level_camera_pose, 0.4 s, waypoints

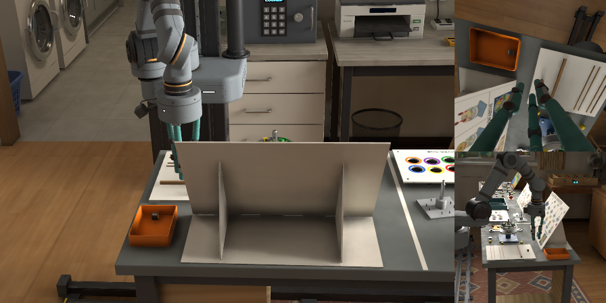R -128 695 1308, 0 100 -1, -77 1 64, 28. Base. Camera 1593, -2 45 90, 100 4 0
R468674577500600499423501564028 B500500500

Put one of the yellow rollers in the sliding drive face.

R504658589501600500436500577028
